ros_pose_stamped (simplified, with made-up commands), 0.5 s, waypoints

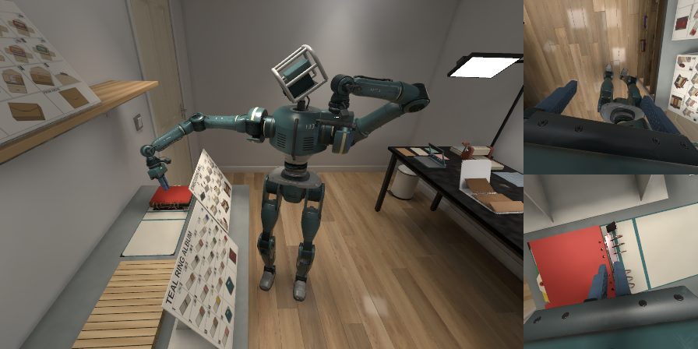R 322 -625 967, 6 37 -93, 94 29 18, 12. L 313 163 1317, 0 0 -100, 0 -100 0, 110. Base. Camera 1178 139 1649, -84 -24 -50, -28 96 2
right_pose: {position: {x: 0.3217, y: -0.6246, z: 0.9667}, orientation: {x: -0.571, y: -0.799, z: -0.172, w: 0.084}}
right_gripper: {position: 0.0124}
left_pose: {position: {x: 0.3126, y: 0.1630, z: 1.3170}, orientation: {x: 1.000, y: 0.001, z: 0.000, w: 0.000}}
left_gripper: {position: 0.1100}
base: {forward: 0.0000, left: 0.0000, turn_left: 0.000}

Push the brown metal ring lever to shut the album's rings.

right_pose: {position: {x: 0.3601, y: -0.6100, z: 0.9685}, orientation: {x: -0.572, y: -0.798, z: -0.106, w: 0.157}}
left_pose: {position: {x: 0.3126, y: 0.1634, z: 1.3168}, orientation: {x: 1.000, y: 0.001, z: 0.000, w: 0.000}}
base: {forward: 0.0001, left: 0.0000, turn_left: 0.000}
